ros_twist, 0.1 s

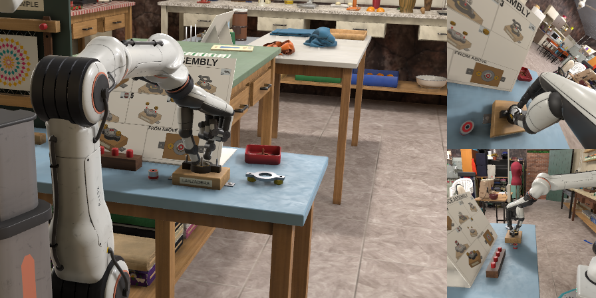R 565 104 870, 7 -1 -100, 97 -23 7, 6, tips 21 47 177, 23 85 178, 9 62 93, -14 59 83, -31 57 75. Base. Camera -699 -724 1334, 82 50 -29, 53 -85 3

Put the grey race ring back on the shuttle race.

twist: {linear: {x: 0.006, y: 0.000, z: 0.066}, angular: {x: 0.00, y: 0.00, z: 0.00}}
gripper: {position: 0.009}
thumb: {thumb_x: 0.000, thumb_y: 0.000, thumb_z: 0.000}
index: {index_x: 0.000, index_y: 0.000, index_z: 0.000}
middle: {middle_x: 0.000, middle_y: 0.016, middle_z: -0.014}
ring: {ring_x: 0.000, ring_y: 0.000, ring_z: 0.000}
little: {little_x: -0.009, little_y: 0.013, little_z: -0.009}
cmd_vel: {linear: {x: 0.000, y: 0.000}, angular: {z: 0.00}}
